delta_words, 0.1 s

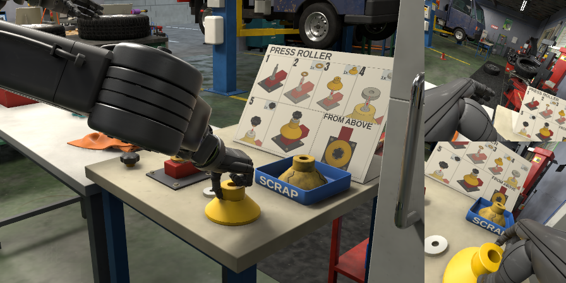R 35 372 809, 5 95 30, 87 -19 45, 29, tips 13 10 105, 13 66 105, 5 36 61, -9 34 55, -18 33 50. L -313 54 1190, 83 47 -28, -33 3 -94, 81, tips 13 10 103, 18 -89 104, 3 -89 105, -11 -90 102, -24 -88 86. Base. Camera 427, 0 32 95, 100 1 0

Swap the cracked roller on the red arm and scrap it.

R up 6 close 16t502522496i502479495m500500498r500500498l501500498 L right 0 tipaway 0 B500500500
